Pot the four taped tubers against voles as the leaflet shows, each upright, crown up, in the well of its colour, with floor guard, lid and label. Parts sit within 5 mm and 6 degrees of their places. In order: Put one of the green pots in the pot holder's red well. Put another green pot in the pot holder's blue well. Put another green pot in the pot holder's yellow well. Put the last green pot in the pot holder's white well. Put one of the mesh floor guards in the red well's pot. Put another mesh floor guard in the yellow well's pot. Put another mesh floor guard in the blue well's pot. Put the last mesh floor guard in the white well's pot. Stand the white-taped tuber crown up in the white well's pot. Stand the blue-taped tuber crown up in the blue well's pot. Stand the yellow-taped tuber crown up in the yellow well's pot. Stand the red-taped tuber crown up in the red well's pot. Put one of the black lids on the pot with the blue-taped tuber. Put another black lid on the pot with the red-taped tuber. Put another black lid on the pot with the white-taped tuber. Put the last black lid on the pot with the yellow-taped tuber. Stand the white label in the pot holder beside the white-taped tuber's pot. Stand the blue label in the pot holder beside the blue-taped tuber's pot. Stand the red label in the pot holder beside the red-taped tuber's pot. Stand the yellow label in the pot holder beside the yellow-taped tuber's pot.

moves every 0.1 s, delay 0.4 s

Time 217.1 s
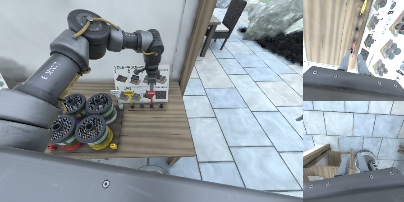C553 R653608301500600500528500404026e596518310 L498632374500600500499500600024e451540340

L500515500
L501509500500500500476
L500505500
hold
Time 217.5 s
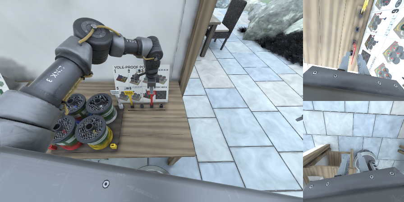C553 R654608301500600500528500404026e596518310 L497640374500600500499500600024e452545340

hold
hold
hold
hold
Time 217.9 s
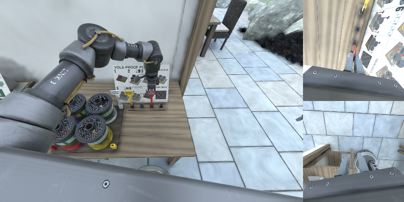C553 R653608301500600500528500404026e596518310 L497644374500600500499500600002e452548340

L500489499
L499476499
L498462498
L495453497
L486452496499501500500
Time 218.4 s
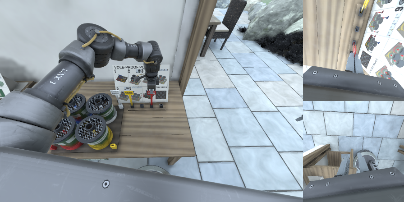C553 R653608301500600500528500404026e596518310 L497644374500600501499499600001e452548340

L474457494499502500500
L464463492499503500500
L458469490499503500500e459466492
L455474489499503500500e458467489
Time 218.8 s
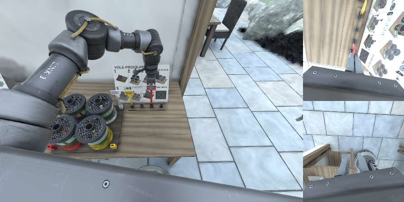C553 R653608301500600500528500404026e596518310 L496629374500600501499499600001e449539340

L454476488500503500500
L453479488500503500500
L452480488499504500500
L451482489499504501500
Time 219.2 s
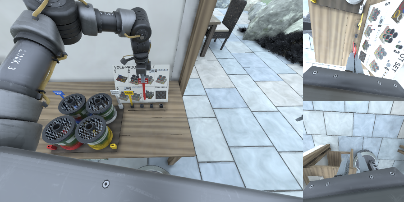C553 R653608301500600500528500404026e596518310 L483613371500600500503500600001e434525338

L450483488499503501500
L452483488500503500500e459487478
L452483488500503500500e463481474
L452483487499503501500e466483473
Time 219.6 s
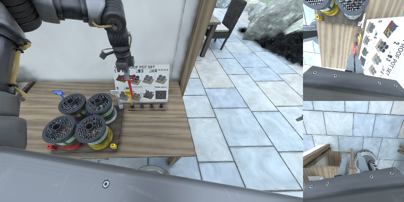C553 R653608301500600500528500404026e596518310 L463604366501600500508500600001e414517333

L454483488499503501500e467489474
L461486490499503500500e471494478
L469489493500502500500
L483495496
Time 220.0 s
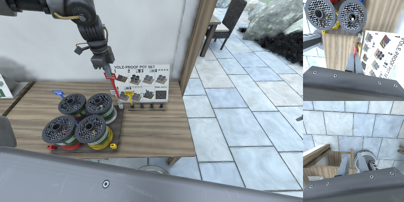C553 R654608301500600500528500404026e596518310 L442596361500600500513500599001e396511323

hold
hold
hold
hold
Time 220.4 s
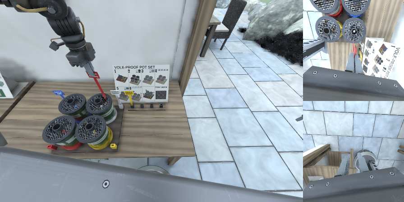C553 R654608301500600500528500404026e596518310 L426590357501600500517500599001e383508314

hold
B499500505
L500499500 B497500518
L499499500 B493500536
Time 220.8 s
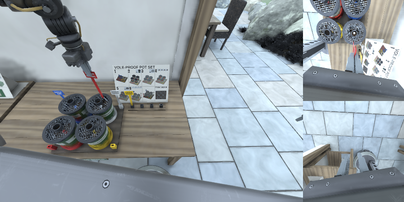C553 R653609301500600500528500404026e596518310 L424590356500600500517500599001e382508313

R498499501 B490500551
L496500498 B489499560
B489499563
L499500499 B489499557
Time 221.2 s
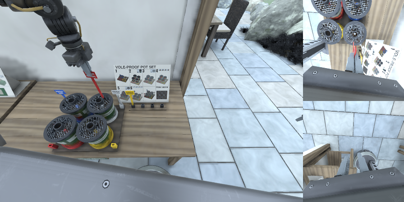C553 R653609301500600500528500404026e596518310 L424590356500600499517501599001e382508313

B492500542
B495500524
R503502499 L504499501 B498500510
R503502499 L504500502 B500500507
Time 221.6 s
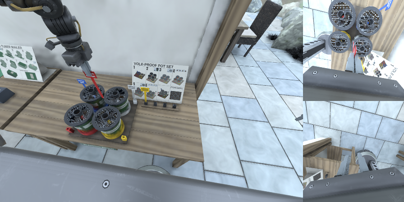C553 R653608302500600500529500404026e596518310 L424590356500600499516500599001e383508313

B501500509
B500500508
hold
hold
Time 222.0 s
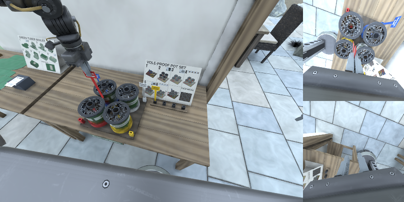C553 R653608301500600500528500404026e596518310 L424590356500600500517500599001e382508313

hold
hold
hold
hold
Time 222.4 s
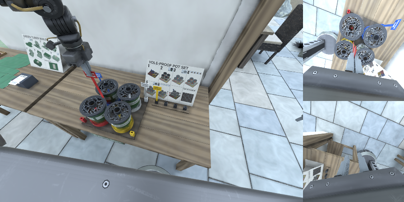C553 R654608301500600500528500404026e597518310 L424590356500600499517501599001e383508313

hold
hold
hold
hold
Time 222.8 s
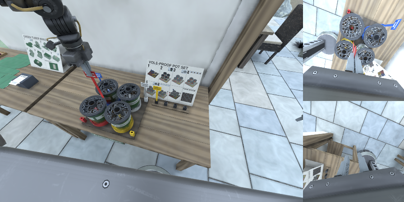C553 R653609301500600500528500404026e596518310 L424590356500600500517500599001e382508313

L488503509500501500500
L474507519
L460510524500502500500
L452511524500503500500
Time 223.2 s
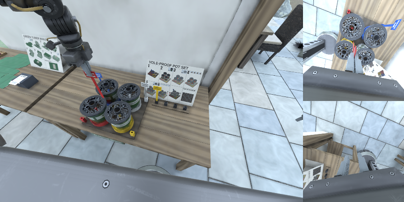C553 R654608301500600500528500404026e596518310 L424590356500600500517500599001e383508313

L447511520501503500500e488509496
L446511513501502500500e487508494
L445511502501502501500
L446513492501503501500
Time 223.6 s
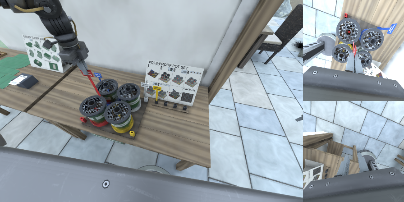C553 R653609301500600500528500404026e596518310 L415592363500600499518501598001e380511313

L451516480
L459520469500502500500
L475525460500503500500
L489532457
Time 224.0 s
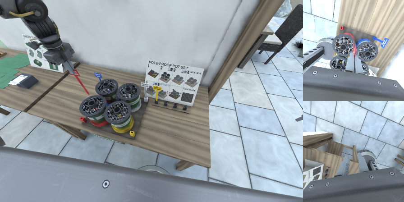C553 R653609301500600500528500404026e596518310 L392597368500600499522500598001e374515311

L498539463500502501500
L502543473e481533485
L503539485e488529493
L501530494e494521498
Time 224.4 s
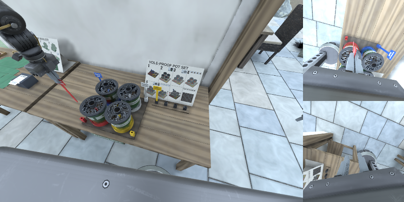C553 R654608301500600500528500404026e597518310 L375606356501600500526500597001e361523299

L501516498e498513501
L500505499e499505500
Le500500500
hold
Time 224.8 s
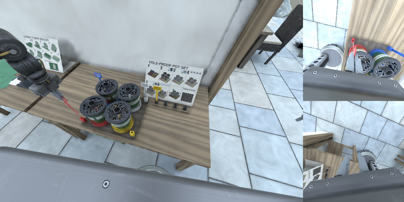C553 R653609301500600500528500404026e596519310 L375623344500600500528500596001e352536292

L501501500
L500507500
L500514500e497511499
L500517499501500499500
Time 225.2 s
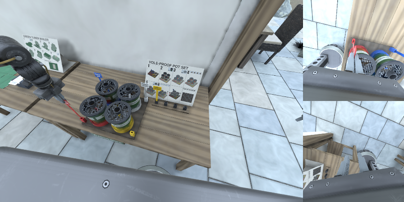C553 R653609301500600500528500404026e596518310 L375627344500600500528500596001e351539292

L500518499
L500518500e500510502
L500518500e501511504
L500515500e501509503
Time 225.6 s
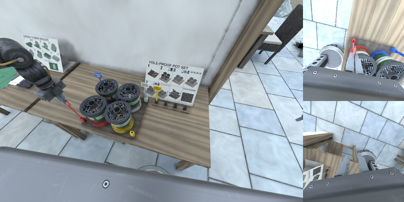C553 R653609301500600500528500404026e596518310 L375630344500600500528500596001e351541293

L500512500e500506501
L500507499e500505500
hold
hold
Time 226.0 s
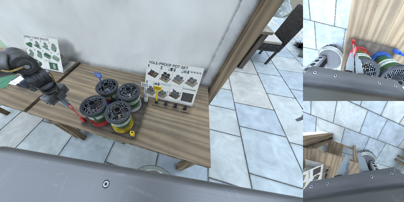C553 R653609301500600500528500404026e596519310 L375638344501600500528499596001e351545293

hold
L500500500500500500519
hold
hold
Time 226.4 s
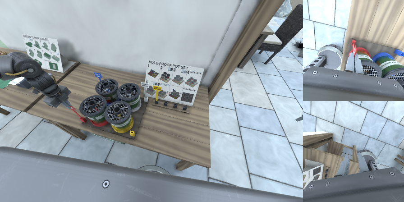C553 R653608301500600500528500404026e596518310 L375641344501600500528499596001e351547293

hold
L500498500
L500488500
L501476500500500500504
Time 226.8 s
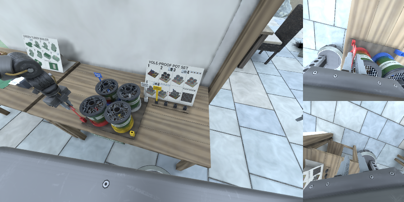C553 R653608301500600500528500404026e596518310 L375641344501600501528499596019e351547293

L507465502
L516461505
L529466509
L541473513
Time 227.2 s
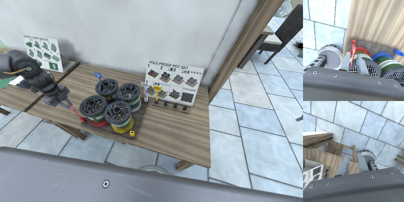C553 R654608301500600500528500404026e596518310 L375638344501600501528499596024e351546293

L548482516e525479532
L551488516e531476535
L552491516e533478534
L551493515e535485533
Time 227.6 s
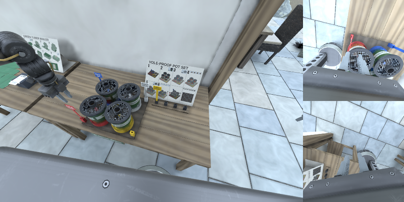C553 R654608301500600500528500404026e596518310 L384623347501600501528499596024e353541295

L551496515e537488532
L551497516e538493531
L551498517e539495529
L551499516
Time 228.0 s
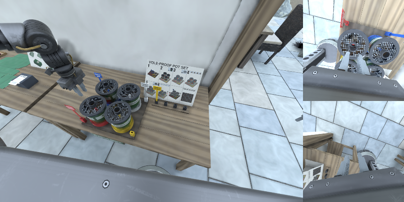C553 R653609301500600500528500404026e596519310 L403619352500600500528500596024e364532308

L552498516
L552499515
L552499516500501500500
L551499516
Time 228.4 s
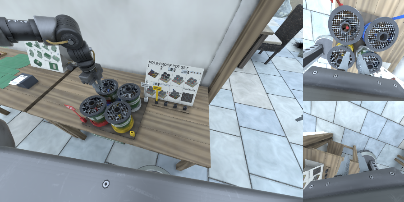C553 R653609301500600500528500404026e596518310 L427617360500600500528500596024e381528322

L552499516500500500500
L552500516e552500513
L552500516e554500510
L552501516
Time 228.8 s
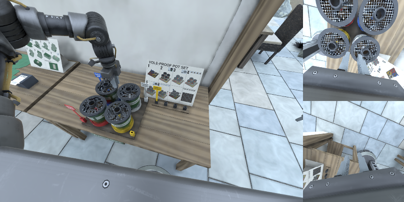C553 R653609301500600500528500404026e596518310 L450617367500600500528500596024e400528332

L551503515
L550505516
L550509516
L549513515
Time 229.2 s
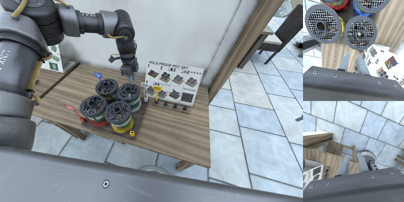C553 R653609301500600500528500404026e596519310 L472617374500600500528500596024e422528338

L545520514
L538526512
L524527508
L510523504
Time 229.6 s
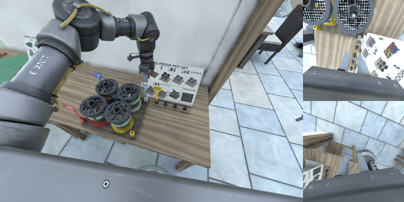C553 R653609301500600500528500404026e596519310 L493620380500600499528501596024e448533339

L501514502
hold
hold
hold
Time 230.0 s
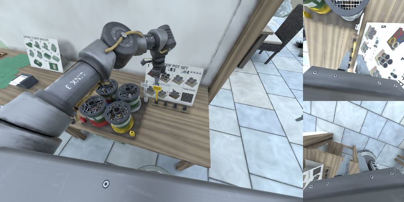C553 R653609301500600500528500404026e596518310 L507630384500600499528501596024e471546334

L500508500
L500516499
L499521499
L499521499
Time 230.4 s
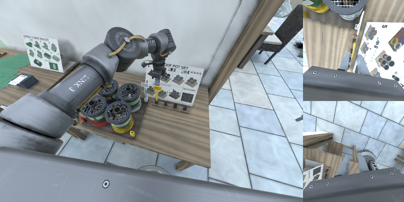C553 R654609301500600500528500404026e596519310 L507632385500600500528500596024e473549334

L500518499
L501512500500500500476
L500506500
L499503500
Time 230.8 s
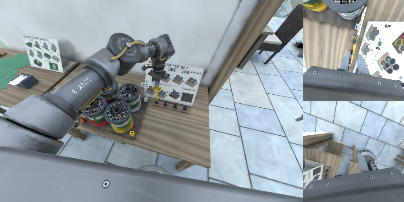C553 R653609301500600500528500404026e596519310 L507639384500600500528500596024e473552334

hold
hold
hold
hold
